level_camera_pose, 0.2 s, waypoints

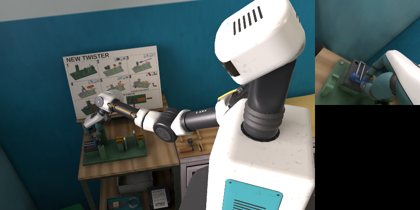R -343 815 889, -4 100 -6, -100 -5 -7, 0, tips 15 40 124, 16 55 125, 6 45 63, -10 43 56, -22 42 51. Base. Camera 911, -4 59 81, 100 7 0
R414704472496600494400495493000t500500500i500500500m500500500r500500500l500500500 B500500500

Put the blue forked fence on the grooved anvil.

R414705472t502515494i503486494l501499500 B501500501
